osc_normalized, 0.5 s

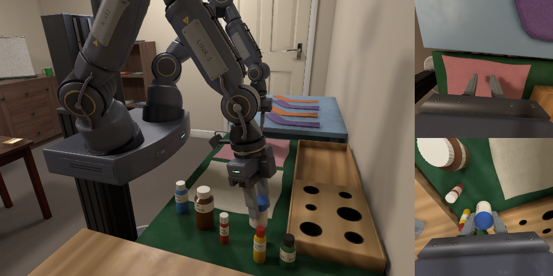R 495 -236 77, 20 -6 -98, 31 95 0, 37. L 392 324 58, 0 0 -100, 100 -2 0, 28. Base. Camera 559 -694 418, -33 87 -37, 94 34 -4

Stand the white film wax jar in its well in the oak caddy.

[0.508, 0.077, 0.159, -0.004, 0.006, 0.227, 0.46, 0.000, 0.000, 0.000, 0.000, 0.000, 0.000, 0.49, 0.000, 0.000, 0.000]
